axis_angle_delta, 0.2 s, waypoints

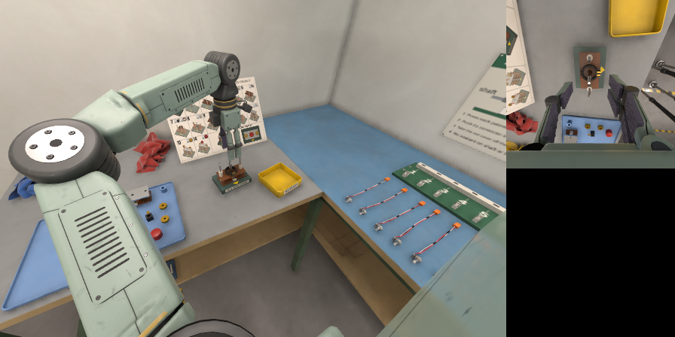R 719 -246 954, 0 1 -100, -100 -3 0, 60. Base. Camera 229 -44 1319, 65 -39 -65, -52 -86 0

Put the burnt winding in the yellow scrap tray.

position: 0.0 0.1 -0.4; rotation: -0.65 -0.28 -0.71 0.3
base: 0.0 0.0 0.0
